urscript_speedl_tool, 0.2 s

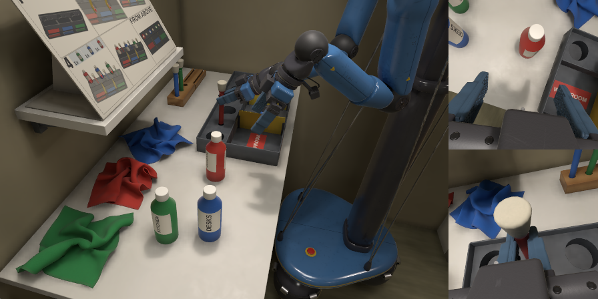R 9 560 999, -82 53 21, 25 0 97, 17. L 103 470 742, -47 88 4, 8 0 100, 94. Base. Camera 704, 2 62 79, 100 -3 0

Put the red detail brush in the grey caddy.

speedl(in_tool([-0.017, -0.001, 0.006, 0.00, 0.00, 0.00]), a=5) # right
rq_move(255) # right
speedl(in_tool([0.000, 0.000, 0.000, 0.00, 0.00, 0.00]), a=5) # left
rq_move(0) # left
set_base([0.000, 0.000, 0.00])
